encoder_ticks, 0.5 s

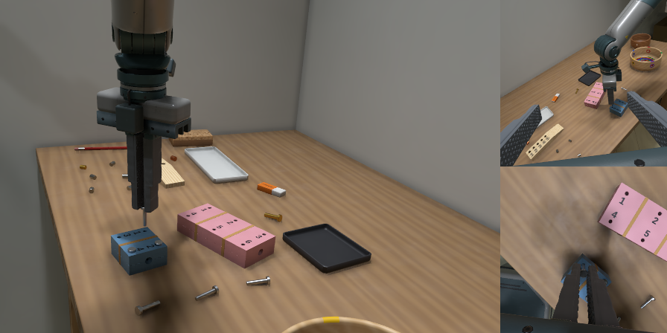R joints -53 129 29 103 -73 56 35, 579 -428 83, 2 0 -100, 0 -100 0, 11. L joints 129 25 -118 105 -22 15 -44, 602 -125 414, 20 -86 -47, -98 -19 -7, 128. Torso joints 657. Camera 11 -798 392, 89 32 -34, 36 -93 7
1443,3513,2382,3216,1221,2685,2443,11,3515,2327,711,3243,1795,2219,1552,128,657

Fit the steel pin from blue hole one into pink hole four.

1445,3515,2386,3203,1233,2696,2429,0,3515,2327,710,3242,1795,2219,1552,128,657
